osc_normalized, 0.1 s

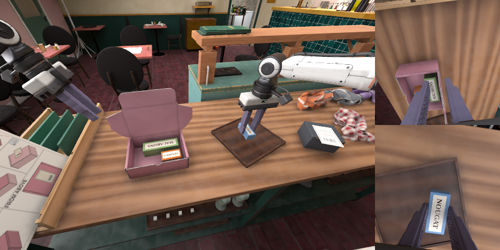R 512 -350 106, 1 0 -100, 3 100 0, 36. L 598 216 214, -1 -42 -91, 100 0 -1, 30. Base. Head -12 42. Camera 152 -18 511, 73 -16 -67, -21 -98 0

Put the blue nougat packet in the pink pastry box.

[-0.007, 0.110, 0.015, 0.007, -0.005, 0.207, 0.47, 0.000, 0.000, 0.000, 0.000, 0.000, 0.000, 0.54, 0.000, 0.000, 0.000, 0.000, 0.000]
